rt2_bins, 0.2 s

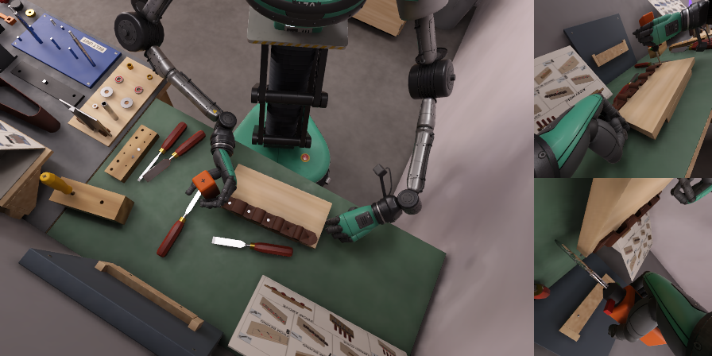R 523 -218 966, 80 -59 12, 60 80 -7, 29, tips 14 6 124, 19 45 118, 4 54 125, -13 68 122, -28 90 109. L 532 125 852, -3 -42 -91, -53 78 -34, 0, tips 21 -44 81, 18 -48 124, 6 -44 74, -10 -40 66, -22 -39 60. Base. Camera 718 -75 1732, -33 2 -94, -6 100 4

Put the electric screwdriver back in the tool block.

0 124 131 129 124 122 130 184 128 128 128 128 128 130 128 128 128 128 128 128 128 128 128 128 128 128 128 128 128 255 128 128 128 128 128 128 128 128 128 128 128 128 128 128 128 128 128 128
